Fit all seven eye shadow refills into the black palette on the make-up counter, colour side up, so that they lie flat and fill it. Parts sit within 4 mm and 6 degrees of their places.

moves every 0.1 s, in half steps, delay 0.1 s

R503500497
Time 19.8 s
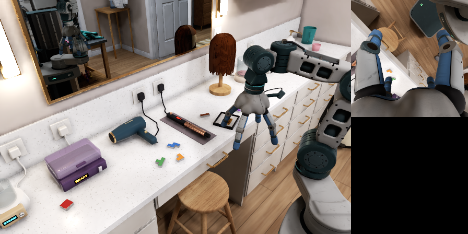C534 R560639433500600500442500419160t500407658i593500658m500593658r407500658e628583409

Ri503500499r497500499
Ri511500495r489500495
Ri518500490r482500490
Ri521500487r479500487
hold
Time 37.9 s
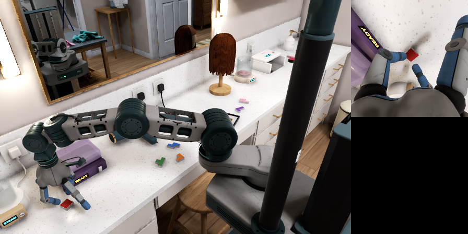C534 R395684402500600500453500412027t500477658i624500638m500523657r376500638e466607409

R502530501t500505500m500496500
R500526500
R500516500t500505500m500496500
R500506500t500504500m500496500
Rt500503499m500497499
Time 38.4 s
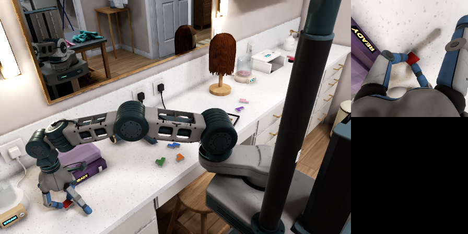C534 R395689402500600500453500412020t500481658i624500638m500520657r376500638e466610409

Rt500506497i498500502m500492497r502500502
Rt500508496i494500505m500488495r506500505
Rt500508496i493500506m500488494r507500506
Ri493500506r507500506
Ri493500505r507500505
Ri493500505r507500505
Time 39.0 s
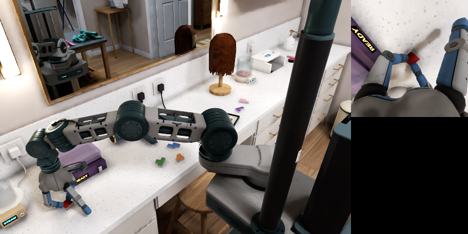C534 R395689402500600500453500412016t500483657i618500644m500518657r382500644e466609409

Ri493500505r507500505
R500496500i493500505r507500505
R502486501i493500505r507500505
R506466501
R515446500
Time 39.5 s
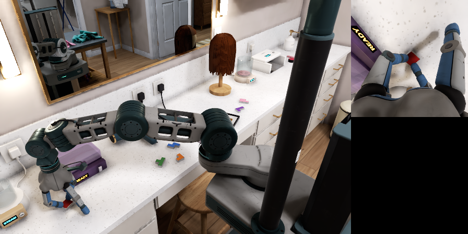C534 R395688402500600500453500412016t500483657i608500651m500518657r392500651e466609409

R536436499i501500499r499500499
R564436498
R588438500
R597442504i498500501r502500501
R599446510i496500502r504500502
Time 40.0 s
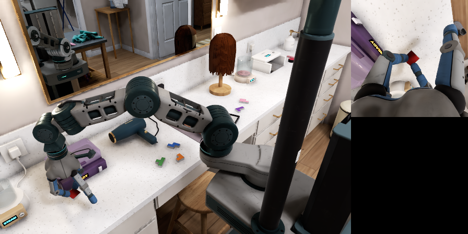C534 R408673402499600501453500412016t500483657i607500652m500518657r393500651e477588413

R601448515
R602452522i496500502r504500502
R604456527i496500502r504500502
R602462533
R601466539i496500502r504500502
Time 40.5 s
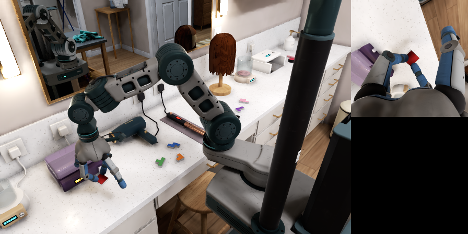C534 R434660407499600501453500412016t500483657i602500654m500518657r398500654e500569421

R601472544499498497500
R600476550
R598482555
R596486559
R592490564
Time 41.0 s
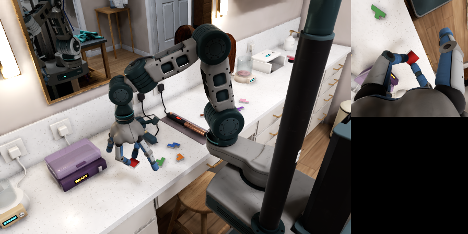C534 R460653419499600500453500412016t500483657i598500656m500518657r402500656e526560432

R590494567
R589498569
R589498571
R588500573
R588500573
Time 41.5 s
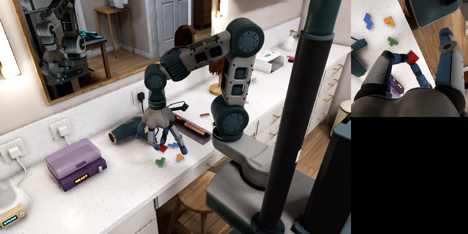C534 R484652436499600500453500412016t500483657i598500656m500518657r402500656e552559441

R588500573e585508521
R589500571e581504524
R588502573e577500519
R586504572e570498510
R583506575501498498500e561496501
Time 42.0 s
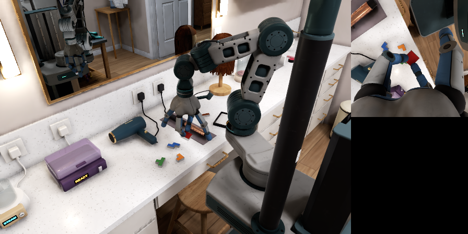C534 R508652456500600500454500411016t500483657i598500656m500518657r402500656e575561447

R581508578e549494494
R577514581
R572520583
R566526587
R563530590
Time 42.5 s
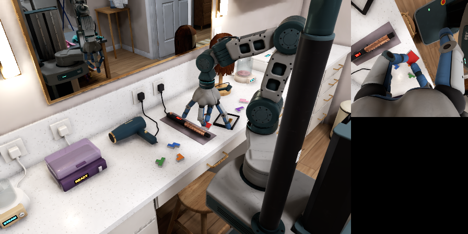C534 R529655476500600499455500411016t500483657i598500656m500518657r402500656e586560445

R557536592
R550540593
R543544594
R536550595
R528554594
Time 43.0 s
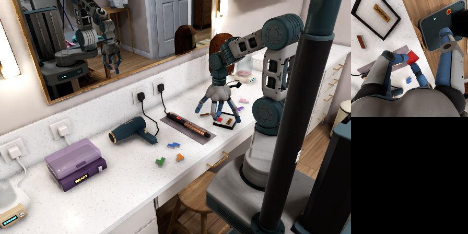C534 R543665500500600499455499411016t500483657i598500656m500518657r402500656e580560454

R521558593
R515554584
R509548572
R502536554
R500524535
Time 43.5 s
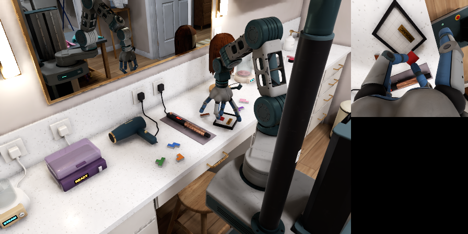C534 R549679523500600499455499411016t500483657i598500656m500518657r402500656e572566475

R498512519
R499504506502500501500
hold
hold
hold
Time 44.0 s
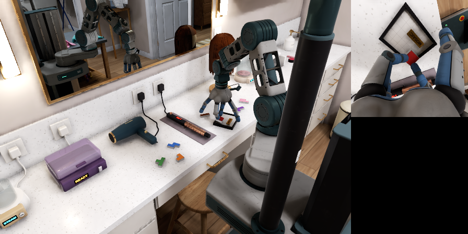C534 R549683528500600500454500411016t500483657i598500656m500518657r402500656e571569479

hold
hold
hold
R497498501
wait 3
R508496501
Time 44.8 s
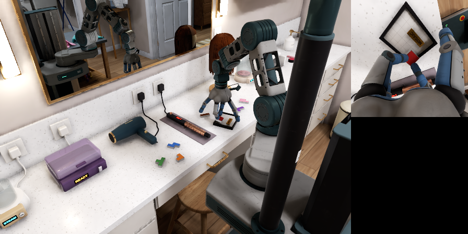C534 R549682528500600500454500411016t500483657i598500656m500518657r402500656e571569479

R517494506
R541492516
R564494524
R585498534
R599500538
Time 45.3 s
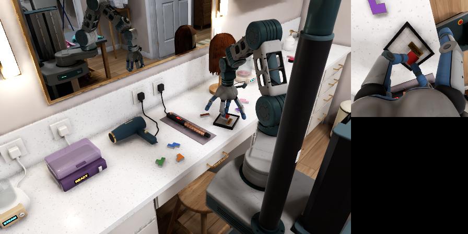C534 R559681532500600500455500411016t500483657i598500656m500518657r402500656e575569479

R603504540
R599506538
R586508532
R569508527
R546506519
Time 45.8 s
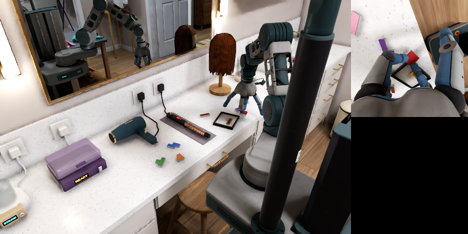C534 R584682542500600500455500411016t500483657i598500656m500518657r402500656e587572484

R528506511
R514508504
R504514502
R499520502
R498526499
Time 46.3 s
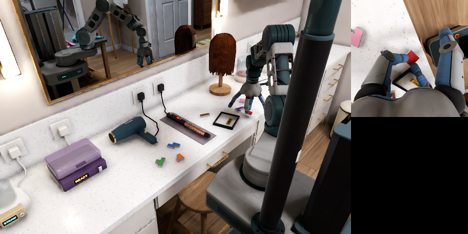C534 R589685544500600500455500411016t500483657i598500656m500518657r402500656e591575487

R500522500
R500514500
Rt500504497i506500497m500493496r494500497
Rt500492502i515500491m500507502r485500491
Rt500486504i524500484m500515505r476500484
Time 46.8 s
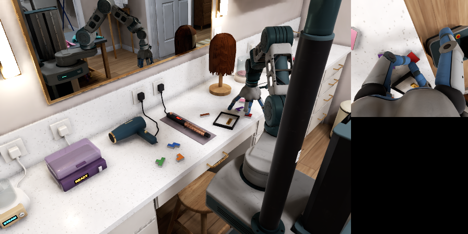C534 R589689544500600500454500411001t500489654i600500655m500509652r400500655e591577489

hold
Rt500492502i513500490m500509503r487500490
Ri506500495m500506502r494500495
Rt500499500i503500497m500504501
hold
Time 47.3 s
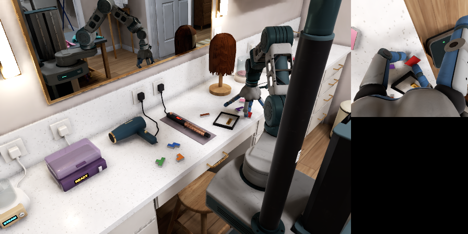C534 R589689544500600500454500411030t500475658i623500639m500524657r377500639e591577489

Rm500501500
Rm500499500
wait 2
R500492500
R500484500
R500474500500506500500
R500470500500512500500
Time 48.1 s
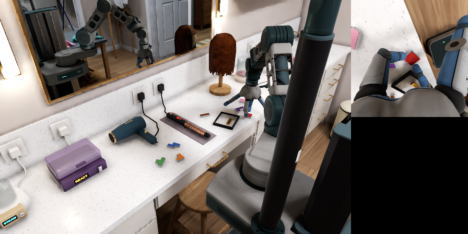C534 R589688544500600500454500411030t500475657i624500638m500524657r376500639e591576488

R501476498500514500500
R503486497500514500500
R506494496500512500500
R508500497500508500500
R505502498500504500500
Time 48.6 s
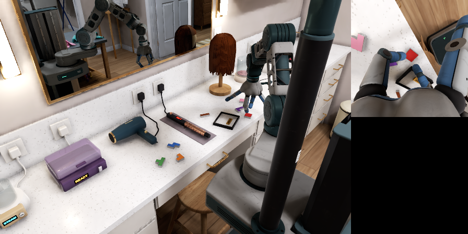C534 R590683543500600500445500417030t500475657i624500638m500524657r376500639e591574486

hold
hold
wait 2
R500506500
R499514497500502500500
R499524497
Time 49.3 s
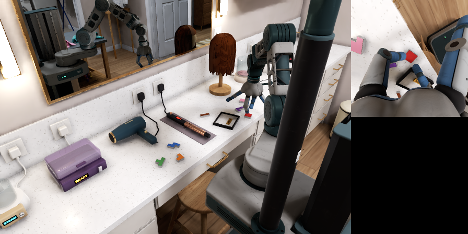C534 R590684543500600500443500418030t500475657i624500638m500524657r376500639e591574486

R499530497500502500500t500505500m500495500
R498526499500502500500
R500516500t500505500m500495500
R500506500t500505500m500495500
Rt500503499i499500500m500495498
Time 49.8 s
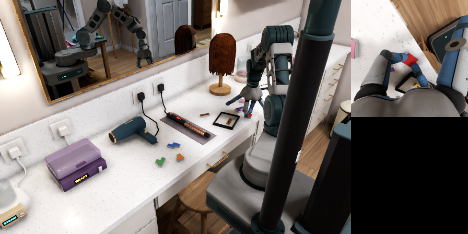C534 R590689543500600500442500419021t500480658i624500638m500520658r376500639e591576489

Rt500506497i497500503m500490495r503500502
Rt500508496i493500506m500486494r507500506
hold
Ri493500505r507500505
Ri493500505m500487494r507500505
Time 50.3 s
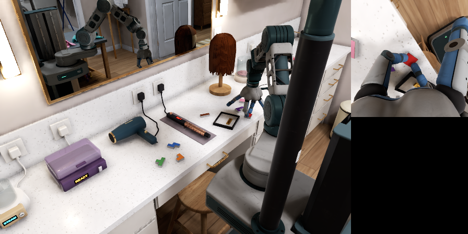C534 R590689543500600500442500419017t500482657i618500643m500518657r382500644e591576489

Ri493500505r507500505
Ri493500505r507500505
Ri493500505r507500505
Ri493500504r507500504
R500498500i493500504r507500504
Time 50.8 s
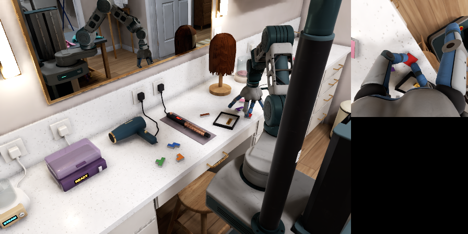C534 R590689543500600500442500419017t500482657i608500650m500518658r392500651e591576489

R500486500
R496470498i494500503r506500503e504490482
R489456495
R473460488500498500500i495500502r504500502
R445476482500496500500
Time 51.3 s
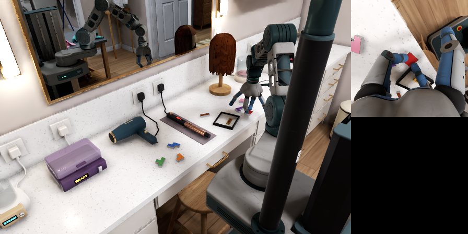C534 R589682542500600501442500419016t500483657i600500655m500517657r400500655e591574485

R420490473500492500500
R406496466500490500500
R400500464498490499500
R400506464498490499500
R409508468499490502500
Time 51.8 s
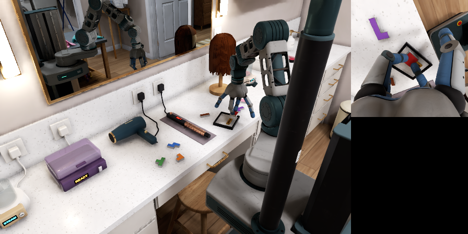C534 R566680534500600500448501415016t500483657i597500656m500517657r402500656e581569480

R425508472499492502500
R444506479
R463506485500498500500
R481504494500498500500
hold
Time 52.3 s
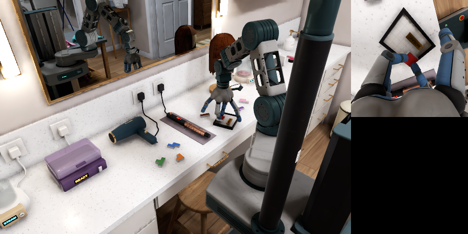C534 R551682528500600500452500412016t500483657i597500656m500517657r402500656e572569479

hold
R500498500
hold
R500500500
hold
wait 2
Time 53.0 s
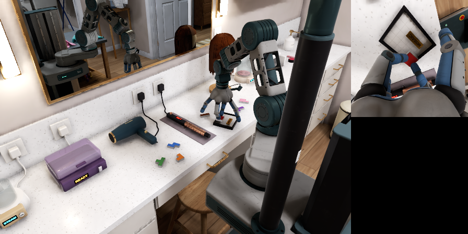C534 R550682528500600500453500412016t500483657i597500656m500517657r402500656e571569479

R499502497
R498506495
R499510497
R500514500
R500514500
R499510497
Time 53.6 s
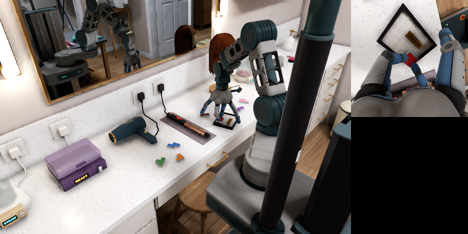C534 R550685528500600500453500412016t500483657i597500656m500517657r402500656e571569480

R498506499
R498506499
R496506498
R496504498
Rt500504498i507500497m500492496r494500497
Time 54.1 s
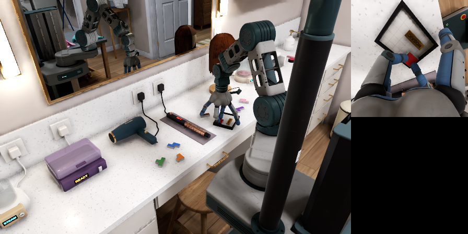C534 R549687527500600500453500412016t500483657i597500656m500517657r402500656e570570481

Rt500498500i518500490m500501499r485500491
Rt500494500i521500487m500506500r480500487
Rt500493501i517500488m500508501r482500487
Ri513500490m500507501r487500490
Rm500503500r492500494
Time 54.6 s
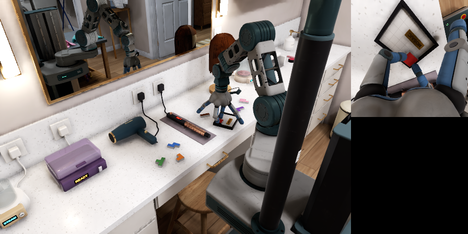C534 R549687527500600500453500412027t500477657i618500643m500523657r383500643e570570481

Ri505500496
Rr497500498
hold
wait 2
R500488500
R500476496m500501500
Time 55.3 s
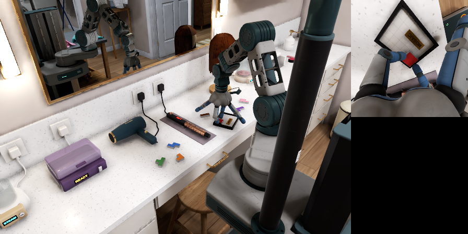C534 R549687527500600500453500412030t500476658i624500638m500524657r376500638e570570481

R499466482
R497462463
R485460441500504500500
R470462421500506500500
R452468412498506499500
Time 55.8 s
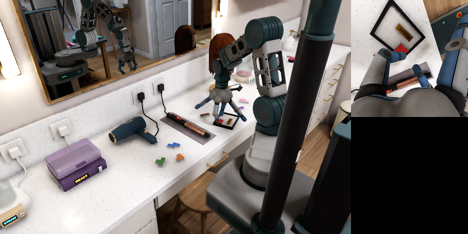C534 R547677518500600501451501413030t500476658i624500638m500525657r376500638e573565472

R439478415498508499500
R428488421498508499500
R420492424497508501500
R413498430497508501500
R410504437500508500500
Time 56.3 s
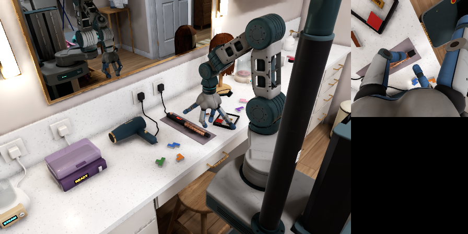C534 R530673496500600500445500417031t500476658i624500638m500525657r376500638e570560459

R407512445500508500500
R406516451497508501500e436508511
R405522463497508501500e427514515
R406528475499508502500
R416530486
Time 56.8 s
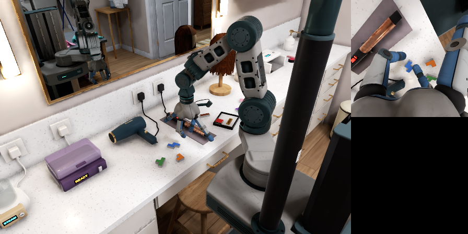C534 R505677484501600500438500421031t500476658i624500638m500525657r376500638e554562459

R434528494500502500500
R458520501500502500500
R475514502
R490506502
R497502501
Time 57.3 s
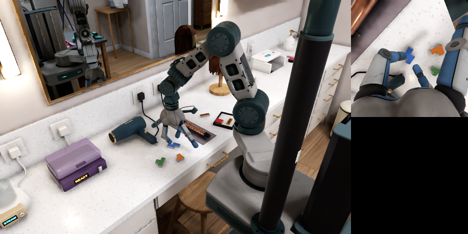C534 R492683482501600500437500423031t500476658i624500638m500525657r376500638e538566462

hold
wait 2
R500506500
R500514500500502500500
R499524502
R499528502t500506499m500496500
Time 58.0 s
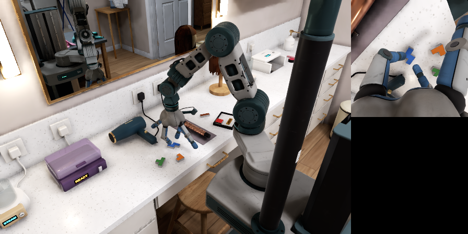C534 R492684483500600500436500423031t500476658i624500638m500525657r376500638e537567462

R500524500
R500516500t500506500
Rt500504500m500496500
R500502500t500501500m500496500
Rt500499500m500495500
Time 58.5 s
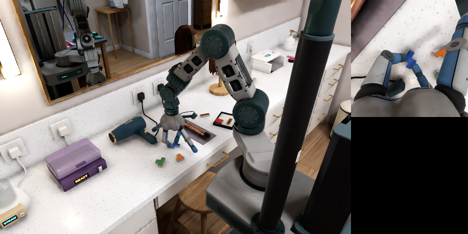C534 R492689483500600500436500423020t500482657i624500638m500521657r376500638e534569464

Rt500502499m500498499
Rt500506498i498500502m500494497r502500502
Rt500509496i495500505m500490494r505500505
Rt500509496i493500506m500488494r507500506
Ri493500506r507500506
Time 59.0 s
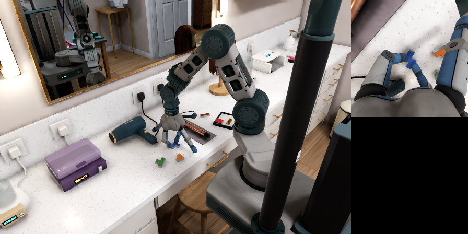C534 R492689483500600500436500423019t500482657i621500641m500520657r379500641e534569464

Ri493500506r507500506
Ri493500505r507500505
Ri493500505r507500505
R500496500
R500486500i494500504r506500504
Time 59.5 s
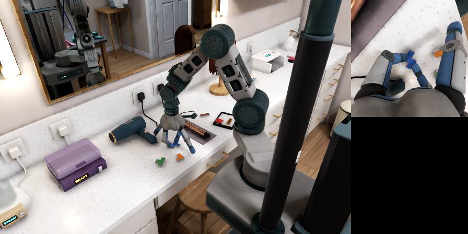C534 R492689483500600500436500423017t500483657i611500649m500519657r389500649e534569464

R504468500
R514450498
R536444499i497500502r503500502
R565450503500496500500
R586460513500494500500
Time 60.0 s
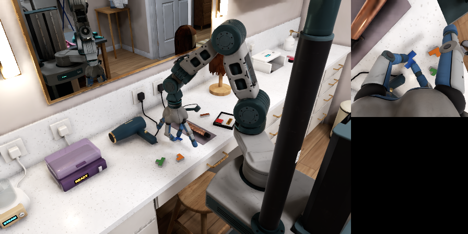C534 R497679483500600500436500423016t500484657i606500652m500519657r394500652e542565461

R596468526500494500500
R599478538500494500500i501500499r499500499
R599486549498492499500
R594492558499492497500
R590496563501492498500i498500501r502500501
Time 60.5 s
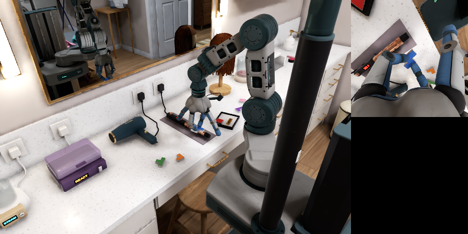C534 R522672492500600500442500419016t500484657i606500652m500519657r394500652e564560458

R587500566500492500500i496500502r504500502
R585504569500492500500
R580508576501492498500
R574514580501492498500i496500502r504500502
R566522583503492499500
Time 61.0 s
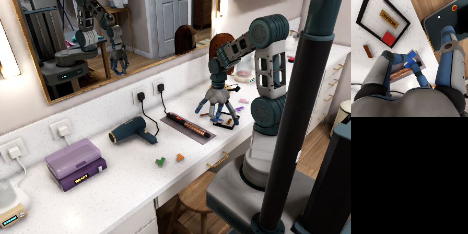C534 R544673510500600499448500414016t500484657i602500654m500519657r398500654e573561462

R558528586502492501500
R542530581
R526532569501496498500i498500501r502500501
R514526552
R504518535
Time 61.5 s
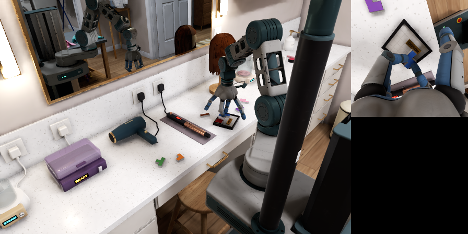C534 R556681531500600499453499412016t500484657i599500655m500519657r401500655e575568478

R501510518502500501500
R499504506
hold
hold
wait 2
R499500502
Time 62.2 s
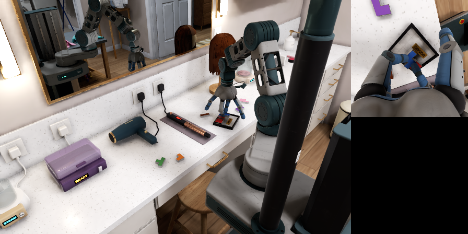C534 R557682534500600500453500412016t500484657i598500656m500519657r402500656e574570482

R497502503500498500500
R497506503
R497508501
R500508500
R500508500
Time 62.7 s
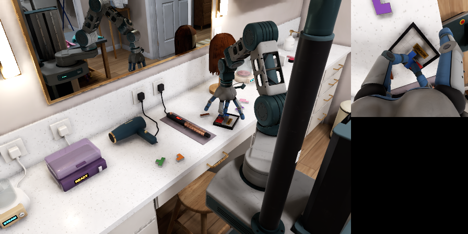C534 R556684535500600500454500411016t500484657i598500656m500519657r402500656e573571483

R500506500
R499506497
R499506497
R498506499
hold
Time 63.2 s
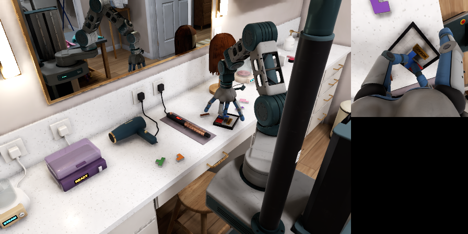C534 R556686534500600500454500411016t500484657i598500656m500519657r402500656e573572484

R497502501m500490495
Rt500503498i506500496m500494497r494500496
Rt500497500i518500489m500500499r482500489
Rt500492501i519500488m500505501r481500488
Rt500492501i518500488m500506501r482500488
